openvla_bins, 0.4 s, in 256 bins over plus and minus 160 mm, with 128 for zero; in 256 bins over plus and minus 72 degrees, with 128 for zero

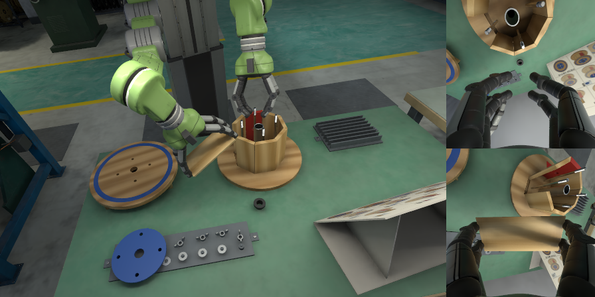R -39 4 642, 44 44 78, 75 -65 -6, 126, tips 18 -75 145, 18 75 145, -18 75 145, -18 -75 145. L 89 -101 664, 10 92 37, 95 2 -32, 28, tips 18 22 146, 18 -22 147, -18 -22 146, -18 22 147. Base. Camera 660, -9 -72 -68

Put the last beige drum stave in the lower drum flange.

135 125 77 130 128 122 242 128 123 127 128 136 127 128 136 127 128 120 127 105 126 121 111 167 138 57 128 128 128 128 128 128 128 128 128 128 128 128 128 128 128
